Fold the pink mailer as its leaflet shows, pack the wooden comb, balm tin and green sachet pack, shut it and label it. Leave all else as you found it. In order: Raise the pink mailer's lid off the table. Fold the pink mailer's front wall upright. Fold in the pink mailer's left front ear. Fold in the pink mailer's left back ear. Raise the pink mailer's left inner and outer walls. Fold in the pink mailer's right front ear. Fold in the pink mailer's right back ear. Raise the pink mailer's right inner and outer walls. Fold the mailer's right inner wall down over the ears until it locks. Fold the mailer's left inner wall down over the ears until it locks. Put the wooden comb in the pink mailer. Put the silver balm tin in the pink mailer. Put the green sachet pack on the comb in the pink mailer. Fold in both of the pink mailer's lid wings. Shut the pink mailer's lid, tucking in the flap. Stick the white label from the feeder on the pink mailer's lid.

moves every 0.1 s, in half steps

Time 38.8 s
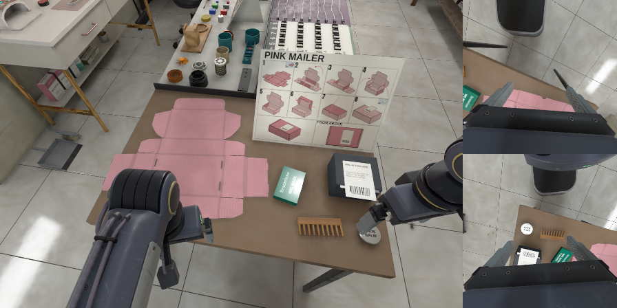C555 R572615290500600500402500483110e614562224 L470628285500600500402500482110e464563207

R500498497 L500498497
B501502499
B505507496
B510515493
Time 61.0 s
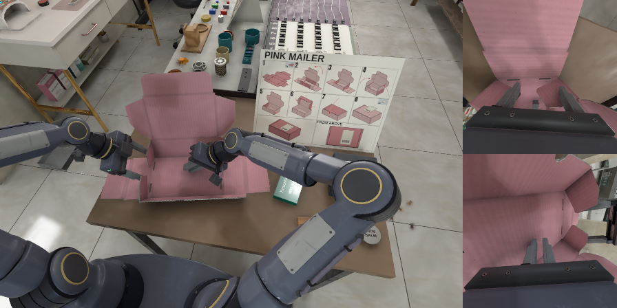C555 R460663353427568509431427498011e555594297 L431657351547588513498486599079e367565286

L576516486483510508500
L567516494480510510531
L550516499483508508500
L528510499490504504500
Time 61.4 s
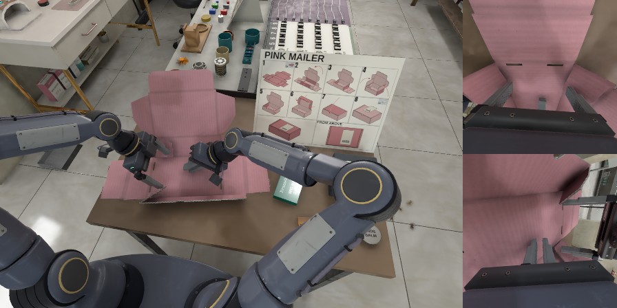C555 R460663353427568509432427498011e555594297 L443660350541591499504499600110e370569302

L490498501501500499490
L453484504512494492490
L426480507520490490473
L413486508522488491473
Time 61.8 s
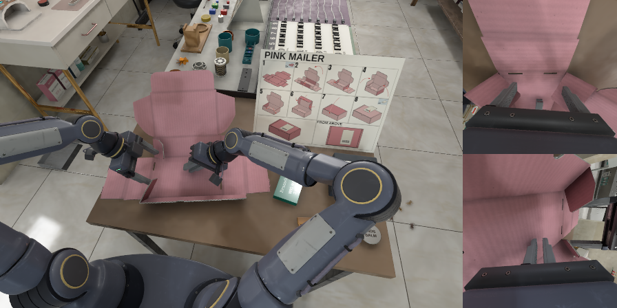C555 R460663353427568509432427498011e555594297 L433657351546588511499488599086e367566293

L408492508512488495500
L412496506499484501500
L422492508484468506500
L434490508474452510500
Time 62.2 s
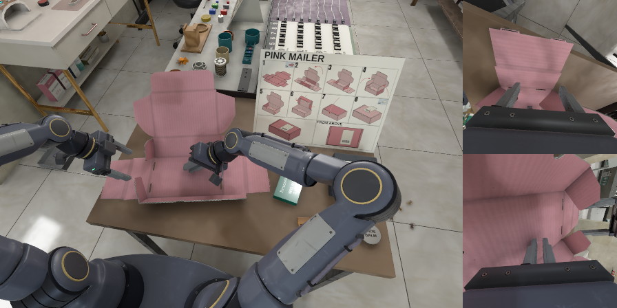C555 R460663353427568509432427498011e555594297 L415656352542590515481492598081e369563280

L443490508471444513500
L449490508469442514500
L463494506471440513500
L474502504475438511500
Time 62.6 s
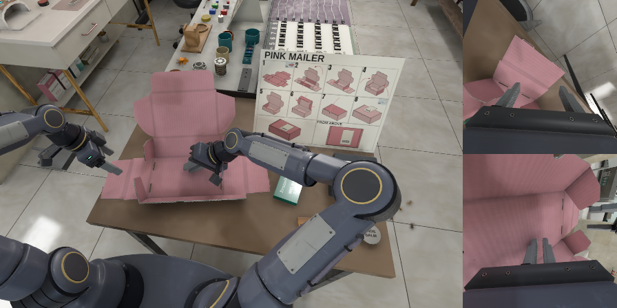C555 R460663353427568509432427498011e555594297 L405654353528596511441508580081e369563280

L483510502478438512500
L489514499480438510500
L492514500481438512500
L494514500482438513500
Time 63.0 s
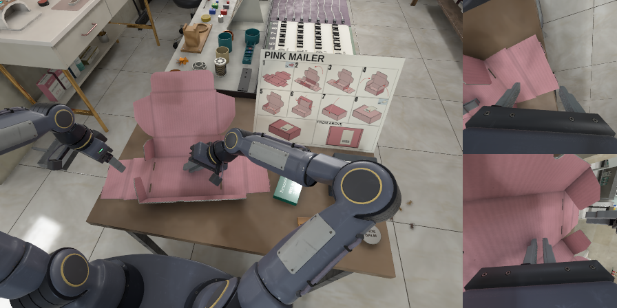C555 R460663353427568509432427498011e555594297 L403657353515599506411511543081e369564284

L497518500484438512500
L497522497485442510500
L500530497488458508500
L504536499493476504500
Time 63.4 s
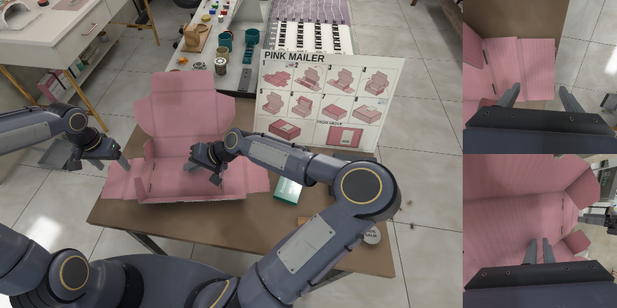C555 R460663353427568509432427498011e555594297 L403662353507600500401507508081e369565290

L507532499
L507520499
L507508499500500500500
L510504499
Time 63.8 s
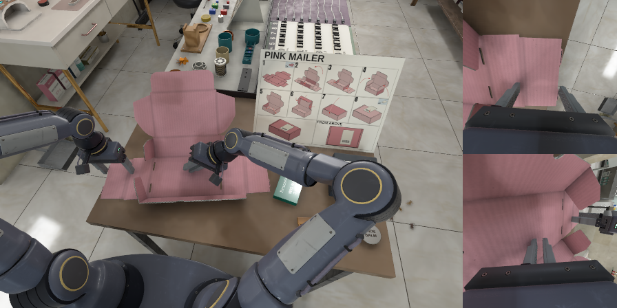C555 R460663353427568509432427498011e555594297 L404666352507600500400507505081e368566294

L511502501
L516500499
hold
hold
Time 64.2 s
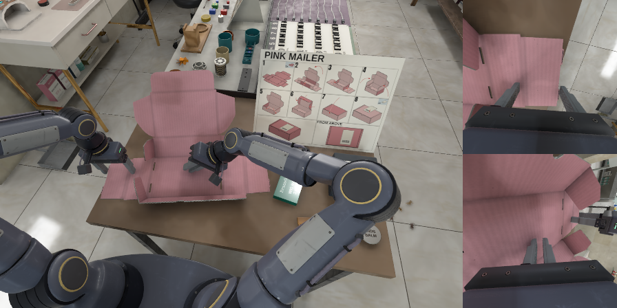C555 R460663353428568509431427499011e555594297 L404666352505600500400505505083e369566295

L504498499500492497500
L496498496500484497500
L497498476499488496500
L501500462
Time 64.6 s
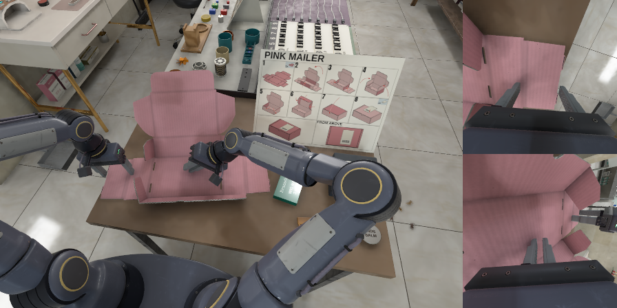C555 R460663353427568509432427499011e555594297 L404666349507600500400507497081e369566292

L507500472
L510500491
L511500501
L511498501
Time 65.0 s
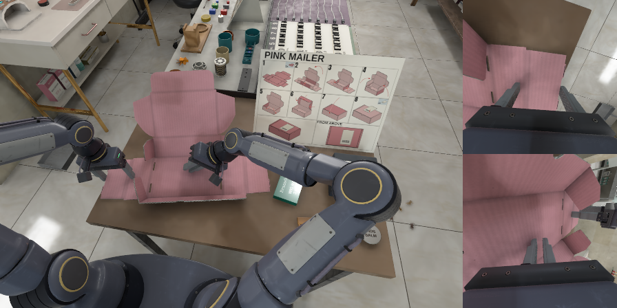C555 R460663353427568509431427498011e555594297 L405666347507600500400507497082e369565290

L510496502
L508490500
L510480502500500492500
L513470502501500486500
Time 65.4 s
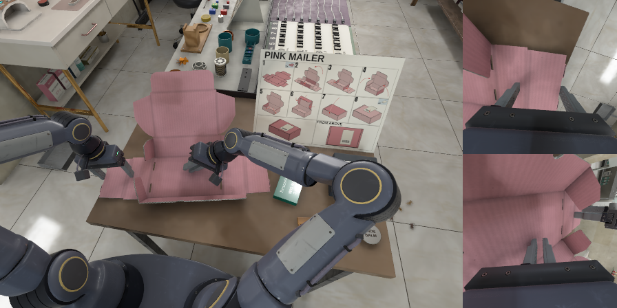C555 R460663353427568509431427499011e555594297 L406663347509600500400509497082e369564288

L520464501501500483500
L525458501501500483500
L537454502501500483500
L547456501499500484500
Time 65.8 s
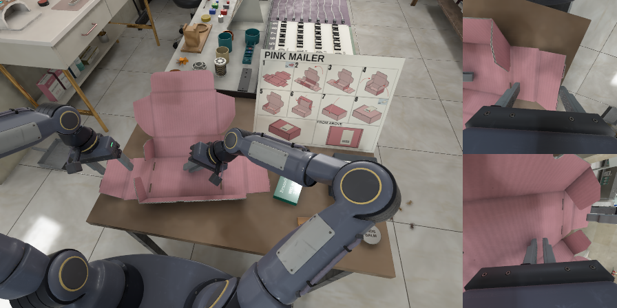C555 R460663353428568509431427498011e555594297 L410653347518598501402518497081e370563283

L554462503501500486500
L545472503501500489500
L504488502500500492500
L457508500500500492500
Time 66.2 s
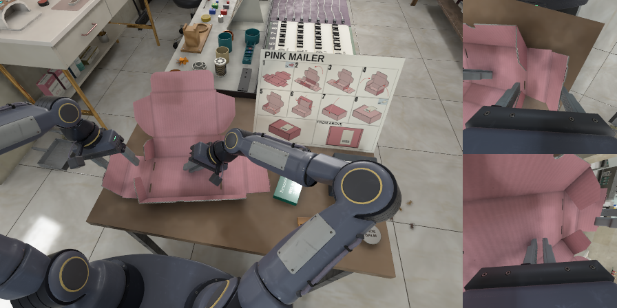C555 R460663353427568509432427498011e555594297 L414649347525597501403525497081e370563281

L435530499
L441548499499500496500
L463558501
L486558499500500500500
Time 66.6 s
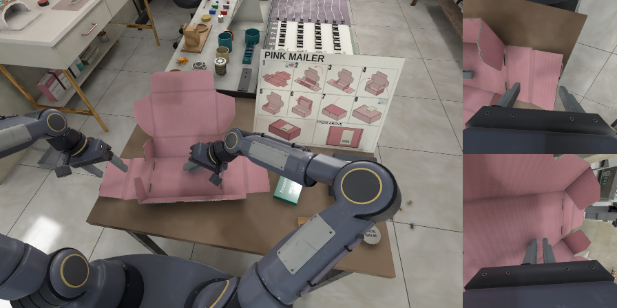C555 R460663353427568509432427498011e555594297 L404659347528596501404528497081e370563281

L497538500
hold
hold
hold
L504500502500500497500
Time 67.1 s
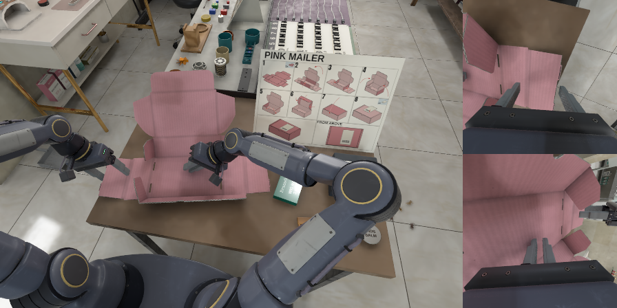C555 R460663353427568509432427498011e555594297 L404662347527596501404527497081e369563284

L510498502500500494500
L510486502501500489500
L510472502501500480500
L511466501500500476500
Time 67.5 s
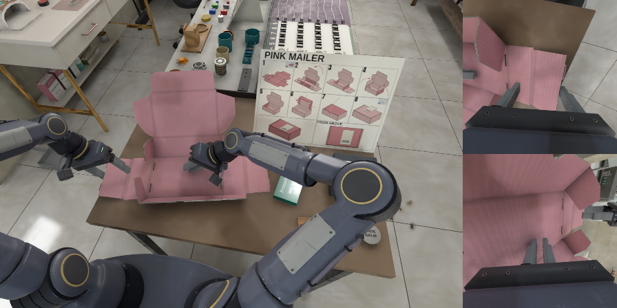C555 R460663353427568509432427499011e555594297 L406659347536593501407536497081e369563282

L520468501499500472500
L541492501500500467500
L559514503502500466500
L561518502501500477500e483512529
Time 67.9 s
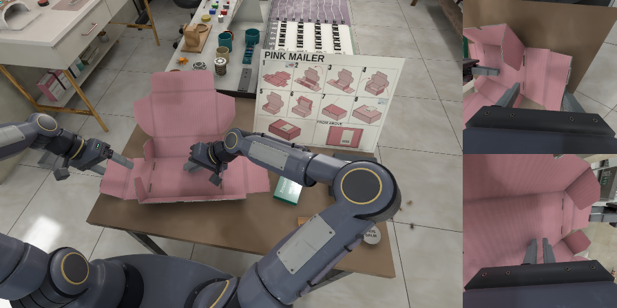C555 R460663353427568509431427498011e555594297 L414657347555583502417555497081e368564283

L551504503
L533488500
L518478500
L517470501500500506500
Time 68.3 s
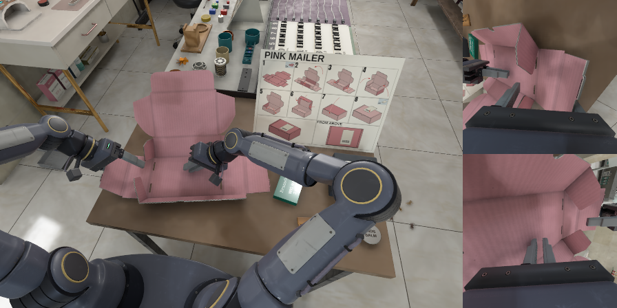C555 R460663353427568509431427499011e555594297 L421655347558581502419558497081e367564284

L524464503500500508500
L537460502499500511500
L545460503501500513500
L556466503500500508500
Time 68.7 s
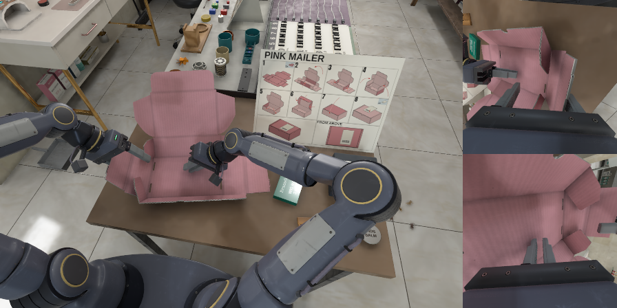C555 R460663353427568509432427499011e555594297 L428647348551586502414551497081e369563282

L558474502500500503500
L538486501
hold
L501498501
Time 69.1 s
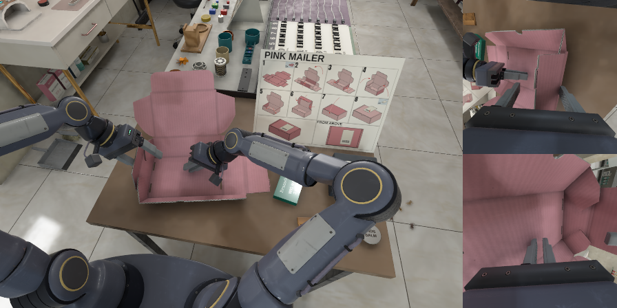C555 R460663353427568509432427499011e555594297 L437644348550587502413550497081e370563285

hold
L494500503
L463500501
L429500499
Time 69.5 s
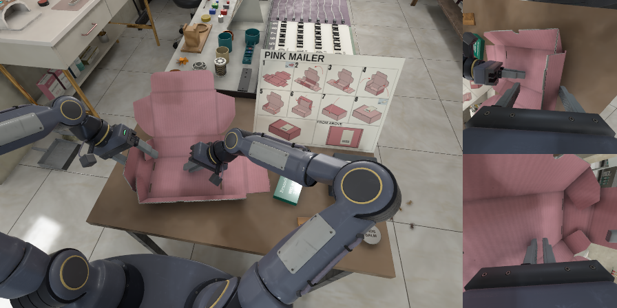C555 R460663353427568509432427499011e555594297 L431644348550587502413550497081e370563283

L412498498500500503500
L415490498500500506500
L432468499499500511500
L456446499499500514500
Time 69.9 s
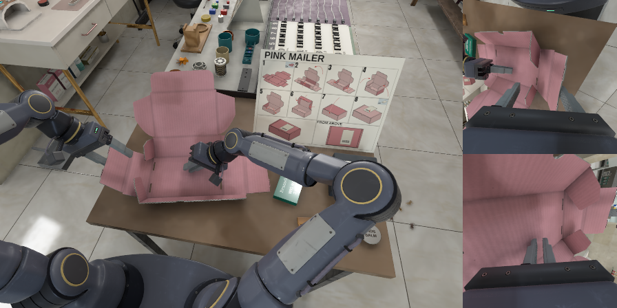C555 R460663353427568509432427499011e555594297 L415639347545589502411545497081e371562275

L480428502499502517500
L499426501501504516500
L525454501508524512500
L547488501516548509500
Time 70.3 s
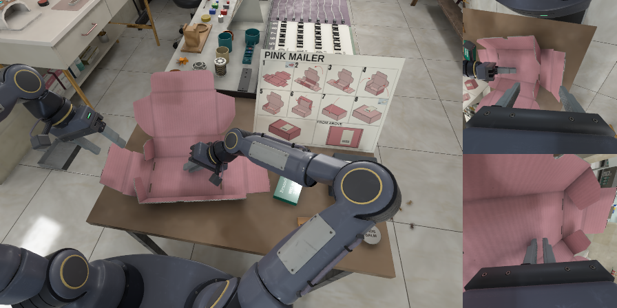C555 R460663353427568509432427498011e555594297 L417627347536593501407536510081e372561273

L558508502519558507500
R499522499499498496500 L559510501519560507500
R499500496499492496500 L559510501519560507500
R502474493503484495511 L559510501521560505500
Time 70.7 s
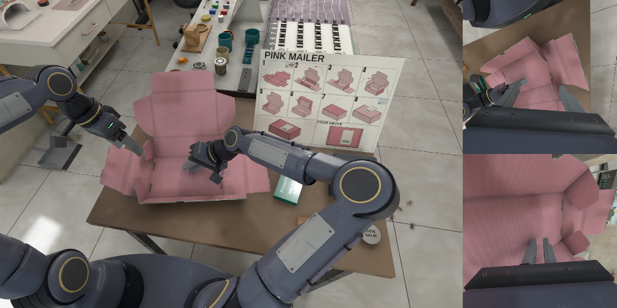C555 R460662352428569506431428496014e555594298 L430629348531595500420526554081e371562281

R517458483513470494500 L561510499521562505500
R533454471525460491518 L561510496519560507500
R544464466532454490500 L564512497518560508500
R549472465535450488522 L562514498517558507500e509518570
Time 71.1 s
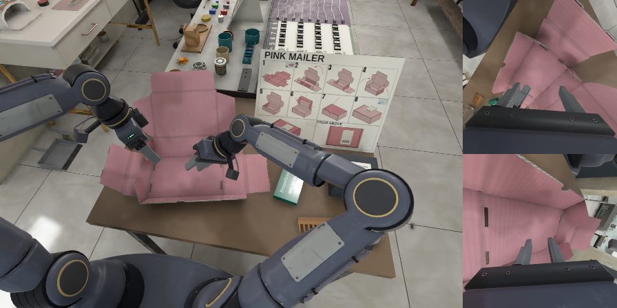C555 R467654347431573498433436462039e557592292 L444632348526597500452513587081e372564292

R552476465536450489500 L564520499515560505500e514520573
R552476465536450489510 L561526499515558505500e523520571
R552478465536450489500e523506463 L555544496514550506500
R551478468535450488510 L541562498510538505500
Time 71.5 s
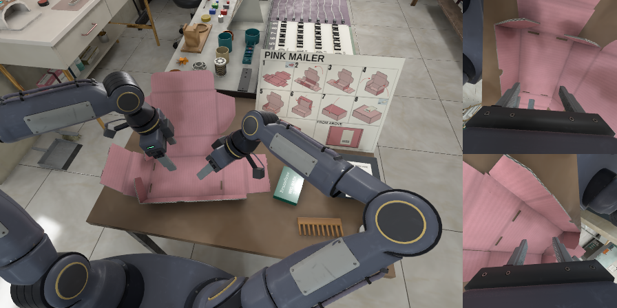C555 R479648340439579495450457425058e562592283 L456639348521598500490502599081e376569307

R551476468535450488500 L523578498507522502500
R551476468536450489510 L507588499503508500500
R553478466536448489500 L500592497
R551482468535450491508 L499588499
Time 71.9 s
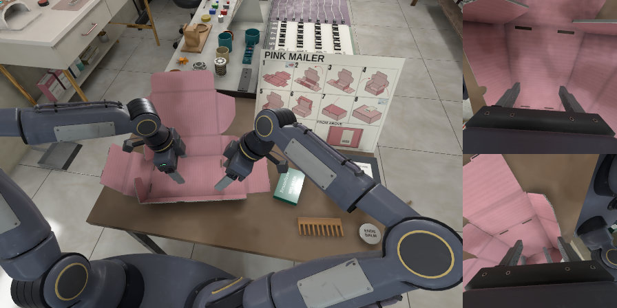C555 R490643333448585496480483403078e566592273 L458658348520598500497500600081e379573316

R551502470532454490500 L497562500
R551530473529460490500e532538466 L499538499
R538560485517476495500e531544483 L499524499
R524578494e524542497 L499522499
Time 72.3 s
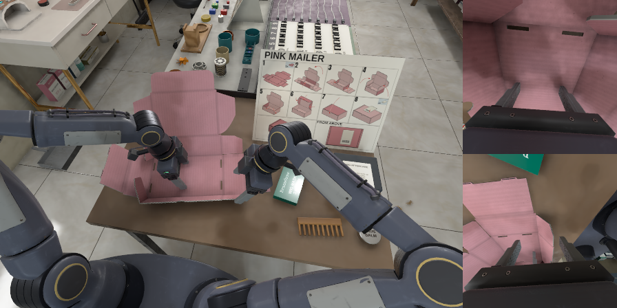C555 R500652329453588499503500400080e572599266 L458665348521598501497500600080e381575319

R510556499 L499522499
R503520500
hold
hold
hold
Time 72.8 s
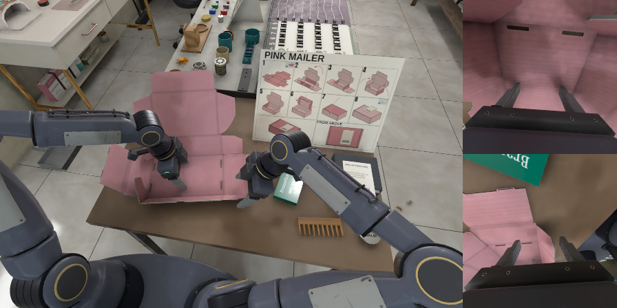C555 R501657329453588499503500400080e574602266 L458665348521598501497500600080e381575320

hold
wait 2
R497496530
R494492559
R492492572
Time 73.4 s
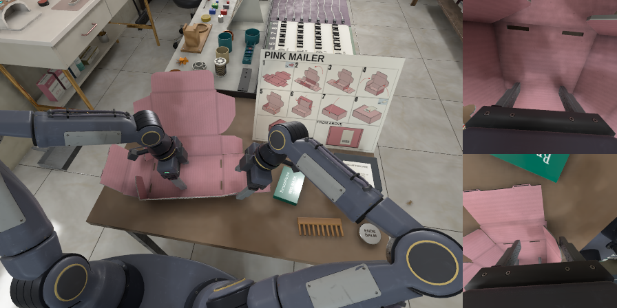C555 R500656337453588498503500400080e572602272 L458665348520598501497500600080e381575320

R489494569
R473494554501500499500
R456496534
R444498518
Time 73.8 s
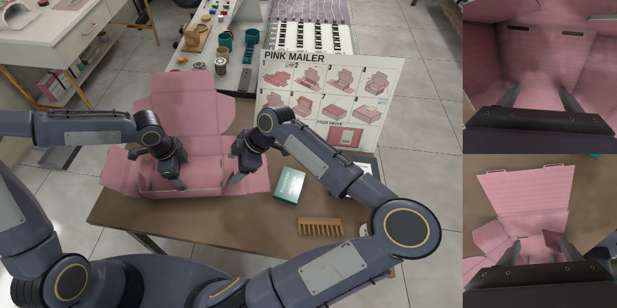C555 R493655347453588498504500400080e568603284 L458665348520598501497500600080e381575320

R437500508e481498539
R439498498e481498533
R451498496
R507498502
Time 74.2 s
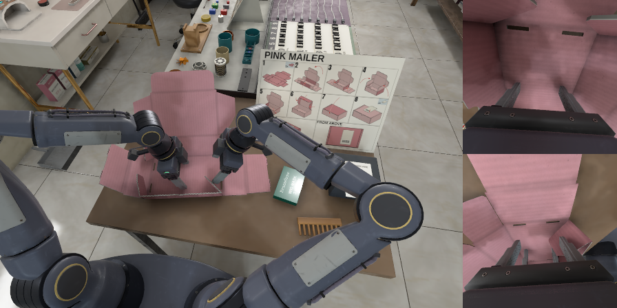C555 R483655347453588498504500400080e564602292 L458665348521598501497500600080e381575320

R566500508
R597500518506504500500
R590500529514508501500
R572502551521512500500e522518470
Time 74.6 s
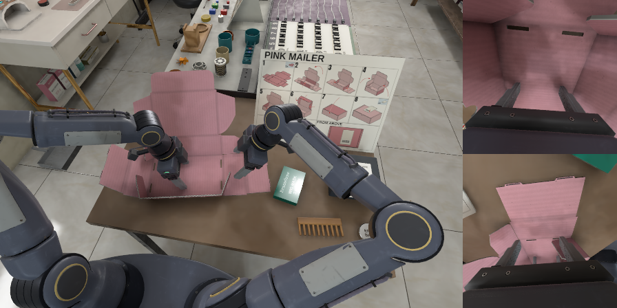C555 R501655353453588507499507400080e569604283 L458665348520598501497500600080e381575320

R551506572524512500500
R528508588517508501500
R509512591
R470518562
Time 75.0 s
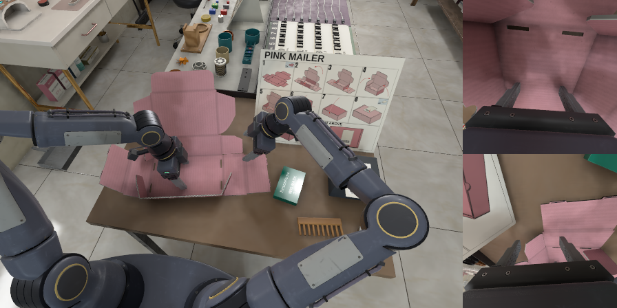C555 R506657370453587517494516401080e569609289 L458665348520598501497500600080e381575320

R442520525
R453502478e496494504
R483482442
R500478428
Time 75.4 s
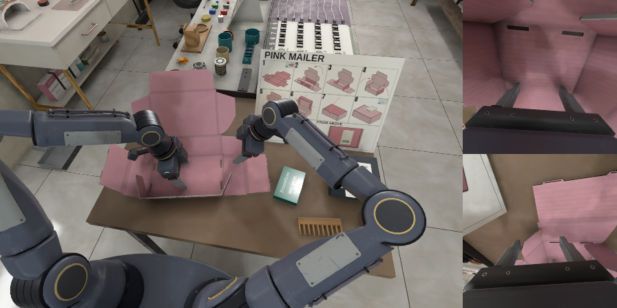C555 R499657365453587518494517402080e568608290 L458665348520598501497500600080e381575320

R499490423
R486498430
R472502445497498500503
R451504463
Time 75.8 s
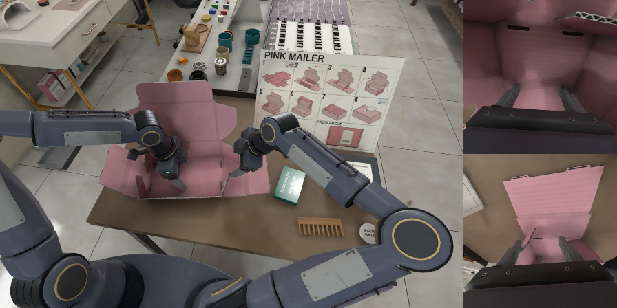C555 R496656353453587518494517402078e570602280 L458665348520598501497500600080e381575320

R431508471493496498514e483490529
R425512479489492497500
R428512489486490496517
R435512493483490493500
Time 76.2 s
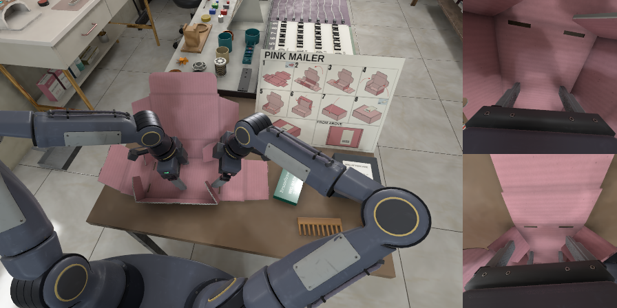C555 R481658349455589509499509400107e565600288 L458665347520598501497500600080e381575320

R446514497482492492504
R459514499486494494500
R476510500493496495493
R511494501503500500500
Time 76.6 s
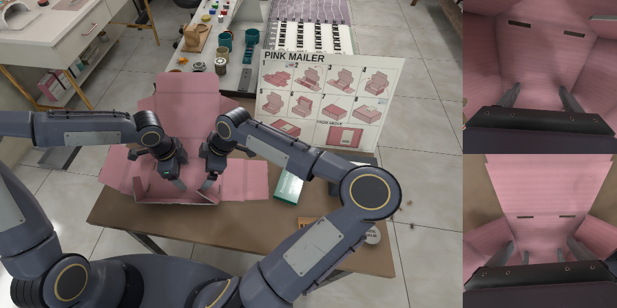C555 R474660349459591500503501400109e558600299 L458665347520598501497500600080e381575320

R545482503512506508473e537502448
R576480504519510510500e554504417
R589486504521512508491e552506408
R592492504512514505500
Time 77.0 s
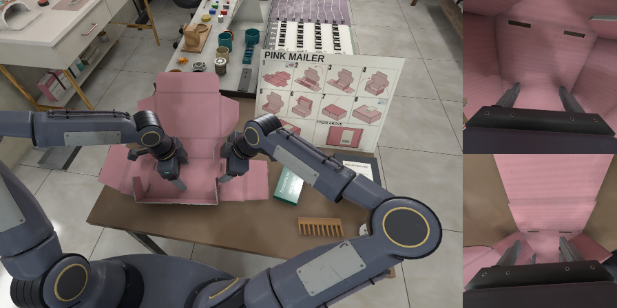C555 R491657350454588515495514401080e567601284 L458665347520598501497500600080e381575320

R588494502500518500500
R576492504485532495500
R565490507475546490500
R555490507468554488500
